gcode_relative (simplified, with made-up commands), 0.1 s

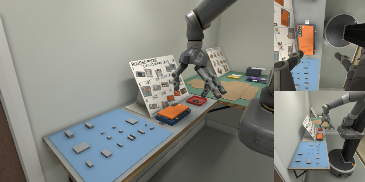R 377 19 962, 0 0 -100, -100 6 0, 102, tips 0 -64 176, 30 125 157, 0 61 178, -30 125 157. Base. Camera 131 664 1183, 61 -72 -33, -76 -65 -1

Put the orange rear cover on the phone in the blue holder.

M2
